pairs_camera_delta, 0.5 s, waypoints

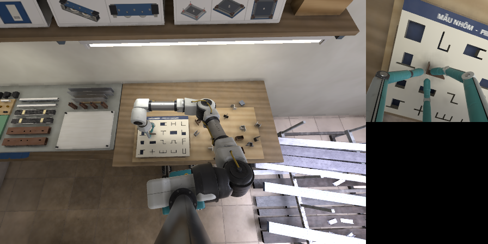R -236 79 1114, 0 36 93, 98 17 -7, 17, tips 0 -15 199, 13 8 199, -13 8 200. Base. Camera 1974, 0 -36 -93

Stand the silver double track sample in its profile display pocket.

position x=+90 y=-54 z=-1 rotation rx=+0.0 ry=+6.9 rz=+17.7 grip=-8 thumb thumb_x=+0 thumb_y=+2 thumb_z=-1 index index_x=-3 index_y=-2 index_z=-1 middle middle_x=+4 middle_y=-3 middle_z=-2 | base forward=+0 left=+0 turn_left=+0.0
